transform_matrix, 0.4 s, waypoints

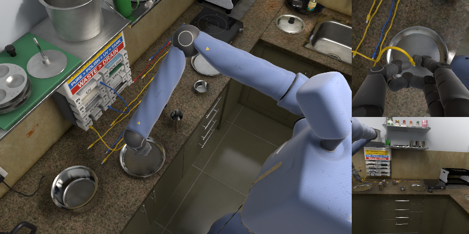R 741 63 119, 25 -24 -94, -93 -34 -16, 0, tips 0 -8 168, 15 13 177, -15 -26 119. Base. Camera 200 567 1502, 30 -47 -83, -84 -54 0
matrix: 0.280 -0.926 0.252 0.741 -0.909 -0.340 -0.239 0.063 0.307 -0.162 -0.938 0.119; gripper: 0.000; thumb: 0.000 -0.008 0.168; index: 0.015 0.013 0.177; middle: -0.015 -0.026 0.119
base: 0.000 0.000 0.000

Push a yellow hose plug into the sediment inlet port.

matrix: -0.078 -0.951 0.300 0.770 -0.995 0.056 -0.079 0.066 0.059 -0.305 -0.951 0.143; thumb: 0.000 0.001 0.163; index: 0.015 -0.009 0.166
